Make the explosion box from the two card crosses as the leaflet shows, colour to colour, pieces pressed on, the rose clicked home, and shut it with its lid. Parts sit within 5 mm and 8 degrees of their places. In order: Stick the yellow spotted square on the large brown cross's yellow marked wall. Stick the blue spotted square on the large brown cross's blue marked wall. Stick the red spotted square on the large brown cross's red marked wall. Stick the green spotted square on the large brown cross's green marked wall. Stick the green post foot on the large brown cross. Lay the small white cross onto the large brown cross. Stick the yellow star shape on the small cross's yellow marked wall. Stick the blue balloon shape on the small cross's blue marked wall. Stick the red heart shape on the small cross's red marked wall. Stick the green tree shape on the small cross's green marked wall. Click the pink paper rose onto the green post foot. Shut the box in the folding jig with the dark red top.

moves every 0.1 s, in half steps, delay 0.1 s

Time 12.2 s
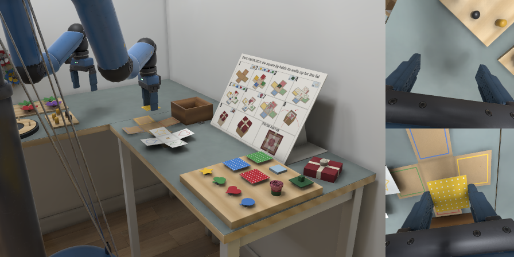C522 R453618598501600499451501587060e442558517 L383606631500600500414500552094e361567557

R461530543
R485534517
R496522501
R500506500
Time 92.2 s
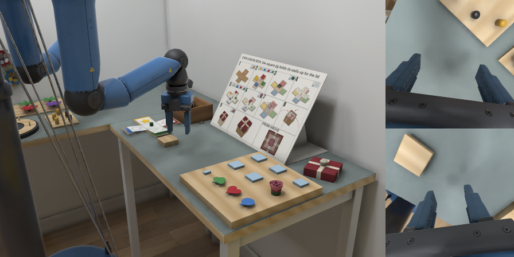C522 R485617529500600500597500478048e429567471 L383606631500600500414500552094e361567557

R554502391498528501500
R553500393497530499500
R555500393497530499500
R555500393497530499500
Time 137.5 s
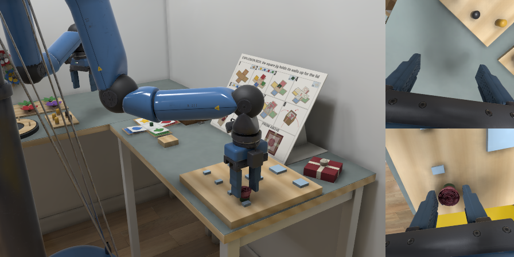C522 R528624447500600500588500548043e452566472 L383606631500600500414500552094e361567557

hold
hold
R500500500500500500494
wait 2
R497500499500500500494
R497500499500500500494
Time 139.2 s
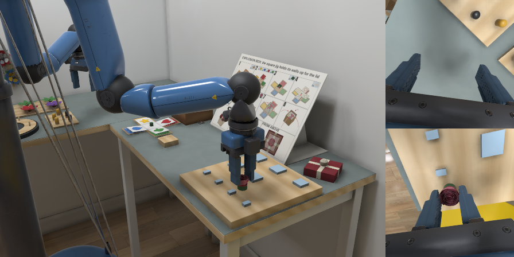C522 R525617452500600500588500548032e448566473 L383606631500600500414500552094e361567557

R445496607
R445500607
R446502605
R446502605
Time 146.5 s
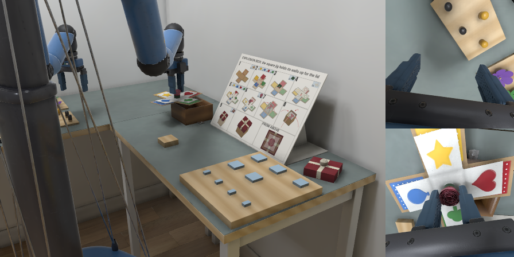C522 R481607611500600500572500569032e468558532 L372606629500600500404500529094e369567551

hold
hold
R501500502
hold
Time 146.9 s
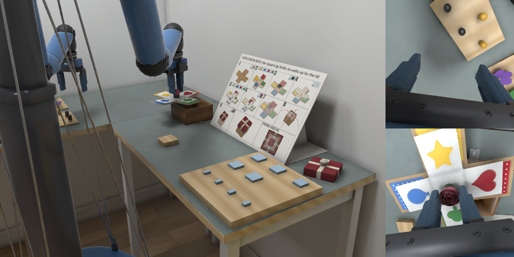C522 R481606610500600500572500569032e467558532 L371606628500600500404500529094e369567551

hold
hold
hold
hold
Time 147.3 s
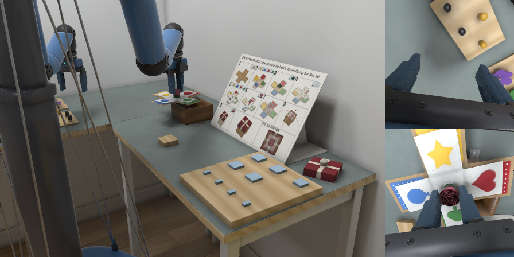C522 R481606610500600500572500569032e467558532 L371606628500600500404500529094e369567551

R518500502500508500500
R537502503500520500500
R553502505500528500500
R560504506500530500500
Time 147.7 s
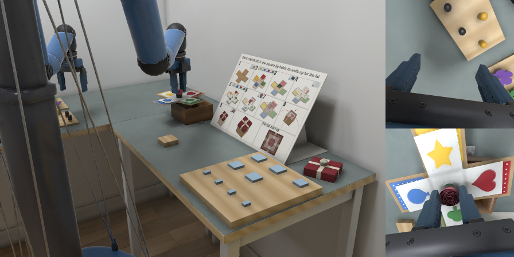C522 R485607611500600500577500564032e469557533 L371606628500600500404500529094e369567551

R550504506500526500500
R532504505500516500500
R513502501
R502498499501502497500
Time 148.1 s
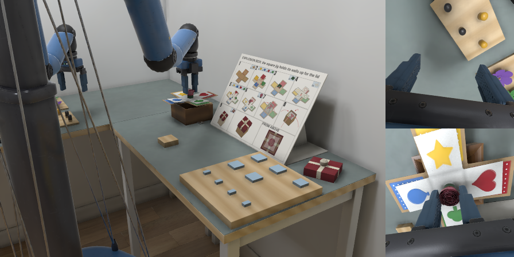C522 R495608612500600499587501549032e473555536 L372606628500600500404500529094e369567551

R500498500
R500500500500500500500
hold
hold
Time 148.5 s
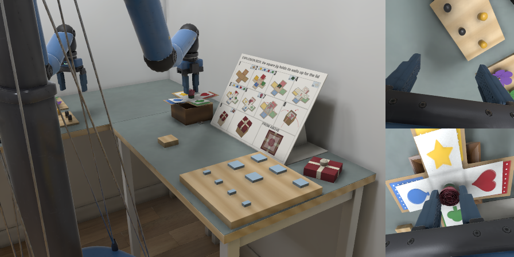C522 R495608612501600500588500548032e473555535 L371606628500600500404500529094e369567551

R500506500
R498514501
R498518501
R500518500
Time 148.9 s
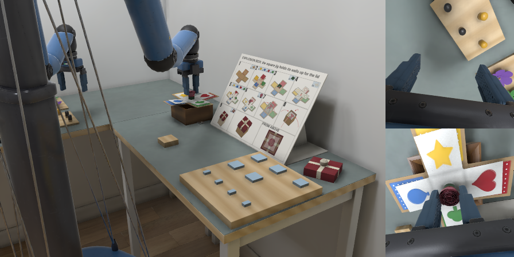C522 R496610612500600500588500548032e473555536 L371606628500600500404500529094e369567551

R500520500
R500520500
R500520500
R499522498
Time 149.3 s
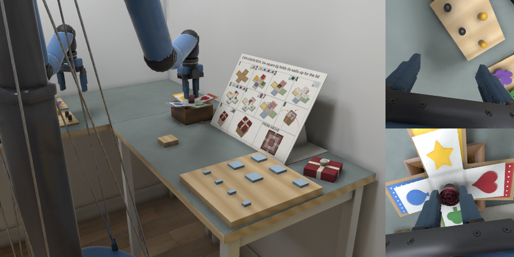C522 R496614612500600500588500548032e473555536 L371606628500600500404500529094e369567551

R499524498
R500526500
R500526500
R499526498
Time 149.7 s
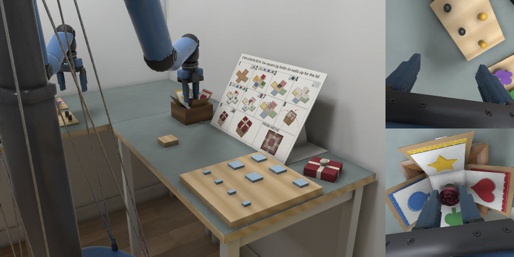C522 R495617612500600500588500548032e473555536 L371606628500600500404500529094e369567551

R499526498
R500526500
R500524500
R500520500
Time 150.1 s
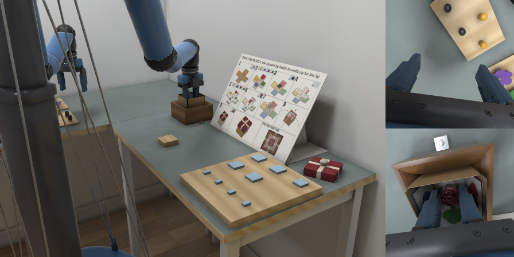C522 R495623612500600500588500548032e473555536 L371606628500600500404500529094e369567551

R500516500
R500514500
hold
hold
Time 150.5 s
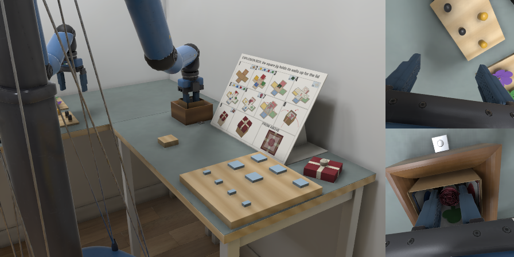C522 R496627612500600500588500548032e474555537 L371606628500600500404500529094e369567551

hold
R500502500500500500510
R500498500500500500505
R499480498
R499458498501500502500
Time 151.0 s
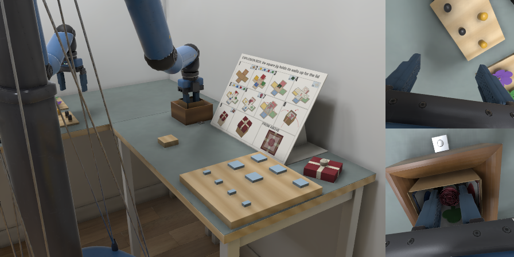C522 R495626612500600500588500548033e474555537 L371606628500600500404500529094e369567551

R500440500
R500434500
R500442500
R500458500
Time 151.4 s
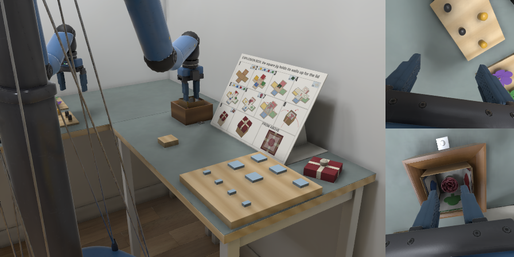C522 R495613612500600501588500548037e473555535 L371606628500600500404500529094e369567551

R500478500
hold
hold
R515500477500490500513
